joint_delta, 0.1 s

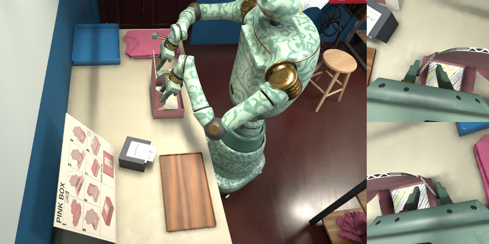R joints 70 36 -68 114 86 -115 106, 514 -146 162, 43 0 -90, 1 -100 0, 42. L joints 58 17 -55 109 84 -137 114, 509 68 161, 44 -1 -90, 1 -100 2, 42. Torso joints 326. Base. Camera 603 947 1123, -14 -60 -79, -99 11 10

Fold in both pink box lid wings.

R473531527514472566355499 L480526521525466569350499 B500500500
